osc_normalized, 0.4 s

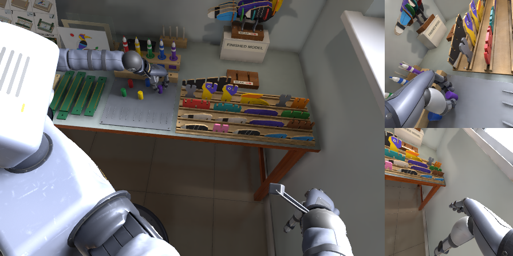R 437 -427 994, 0 0 -100, 100 0 0, 96, tips 15 -12 123, 21 106 124, 4 106 125, -13 107 122, -28 104 102. L 569 273 818, 0 0 -100, -100 9 0, 16, tips 16 -30 124, 24 -61 126, 7 -63 125, -10 -40 66, -21 -39 60. Base. Camera 79 -320 1649, 44 34 -83, 69 -72 6

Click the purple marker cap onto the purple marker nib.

[0.000, 0.000, 0.000, 0.000, 0.000, 0.000, -1.00, 0.000, 0.000, 0.000, 0.000, 0.000, 0.000, 0.000, 0.000, 0.000, 0.000, 0.000, 0.000, 0.000, 0.000, 0.000, 0.019, 0.011, 0.055, 0.006, 0.002, 0.000, 1.00, 0.001, -0.020, -0.006, -0.004, 0.020, -0.007, 0.000, 0.014, -0.006, 0.000, 0.000, 0.000, 0.000, 0.000, 0.000, 0.000, 0.000, 0.000]
